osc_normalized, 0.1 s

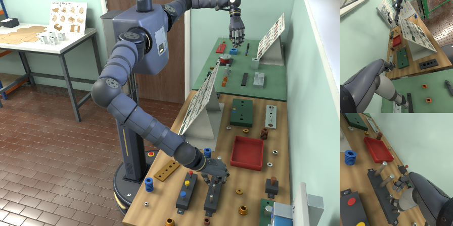R 479 -493 882, 7 4 -100, 83 55 8, 22, tips 15 28 124, 23 65 125, 6 66 125, -10 40 66, -21 39 59. L 417 400 1094, 0 0 -100, -33 94 0, 96, tips 15 12 123, 21 -106 124, 4 -106 125, -13 -107 122, -28 -104 102. Base. Camera 563 -1204 1672, -27 78 -56, 95 30 -4

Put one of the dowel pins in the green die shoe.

[-0.003, -0.006, -0.054, 0.000, 0.000, 0.000, 0.54, 0.000, 0.000, 0.000, 0.000, 0.000, 0.000, 0.000, 0.000, 0.000, 0.000, 0.000, 0.000, 0.000, 0.000, 0.000, 0.000, 0.000, 0.000, 0.000, 0.000, 0.000, -1.00, 0.000, 0.000, 0.000, 0.000, 0.000, 0.000, 0.000, 0.000, 0.000, 0.000, 0.000, 0.000, 0.000, 0.000, 0.000, 0.000, 0.000, 0.000]
